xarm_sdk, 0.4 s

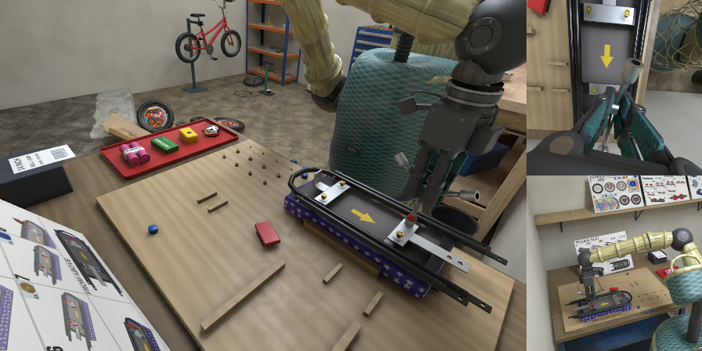R 529 328 153, -1 0 -100, -99 14 1, 11. Camera 978 428 415, -55 -62 -56, -77 64 5
arm.set_servo_cartesian([528.6, 327.9, 152.9, 179.3, -0.3, -97.8])
arm.set_gripper_position(85)

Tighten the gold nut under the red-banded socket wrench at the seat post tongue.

arm.set_servo_cartesian([528.8, 328.1, 154.6, 180.0, -0.3, -150.7])
arm.set_gripper_position(67)
